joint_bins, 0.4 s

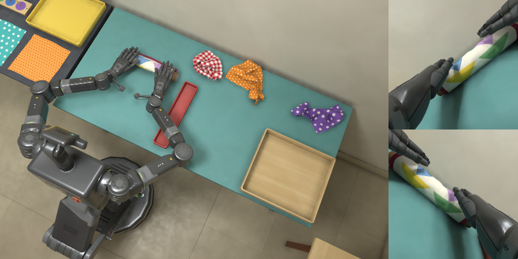R joints 77 34 -82 93 7 -50 75, 682 -93 13, 51 9 -86, 84 16 52, 30, tips 56 104 75, 27 143 97, 4 154 102, -17 145 98, -40 122 85. L joints 73 35 -76 93 8 -51 71, 681 106 14, 51 -9 -86, -85 14 -51, 29, tips 56 -104 74, 27 -143 97, 4 -153 102, -18 -145 98, -39 -123 86. Torso joints 184. Base. Camera 71 -559 1626, 25 11 -96, 43 -90 1

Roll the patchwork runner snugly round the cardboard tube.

128 129 125 129 126 128 132 79 128 128 128 128 128 128 128 128 128 128 128 128 128 128 128 126 128 128 128 126 128 129 78 128 128 128 128 128 128 128 128 128 128 128 128 128 128 128 128 128 128 128
